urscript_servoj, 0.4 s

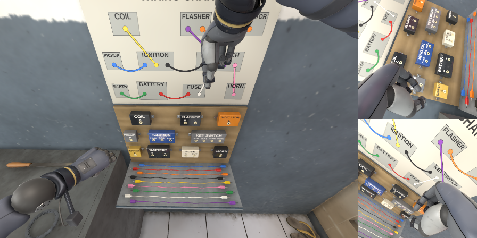R joints 123 30 -78 105 -90 101 -106, 465 -71 596, 0 0 -100, 100 0 0, 3, tips 16 34 123, 16 59 124, 7 44 73, -10 41 65, -21 39 59. L joints -16 61 0 136 34 -35 -7, 464 257 273, 62 8 -78, -56 75 -36, 3, tips 16 -33 123, 16 -60 124, 6 -44 74, -10 -41 65, -21 -39 59. Torso joints 819. Base. Head 0 39. Camera 136 0 742, 78 -1 -62, -1 -100 0
servoj([2.1523, 0.5278, -1.3607, 1.8340, -1.5779, 1.7560, -1.8419]) # right
rq_move(248) # right
set_thumb([0.016, 0.034, 0.123]) # right
set_index([0.016, 0.059, 0.124]) # right
set_middle([0.007, 0.044, 0.073]) # right
set_ring([-0.010, 0.041, 0.065]) # right
set_little([-0.021, 0.039, 0.059]) # right
servoj([-0.2714, 1.0717, -0.0079, 2.3787, 0.6016, -0.6181, -0.1298]) # left
rq_move(247) # left
set_thumb([0.016, -0.033, 0.123]) # left
set_index([0.016, -0.060, 0.124]) # left
set_middle([0.006, -0.044, 0.074]) # left
set_ring([-0.010, -0.041, 0.065]) # left
set_little([-0.021, -0.039, 0.059]) # left
set_torso([0.819])
set_base([0.000, 0.000, 0.0000])
set_head([-0.0079, 0.6725])

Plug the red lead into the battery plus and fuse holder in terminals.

servoj([2.1513, 0.5272, -1.3614, 1.8326, -1.5791, 1.7552, -1.8428]) # right
rq_move(231) # right
set_thumb([0.015, 0.029, 0.125]) # right
set_index([0.015, 0.064, 0.126]) # right
set_middle([0.006, 0.043, 0.073]) # right
set_ring([-0.010, 0.040, 0.065]) # right
set_little([-0.021, 0.039, 0.058]) # right
servoj([-0.3634, 0.9735, -0.2456, 2.2780, 0.3676, -0.2896, -0.3781]) # left
rq_move(231) # left
set_thumb([0.015, -0.030, 0.125]) # left
set_index([0.015, -0.064, 0.126]) # left
set_ring([-0.010, -0.041, 0.066]) # left
set_little([-0.021, -0.039, 0.060]) # left
set_base([0.000, 0.000, -0.0003])
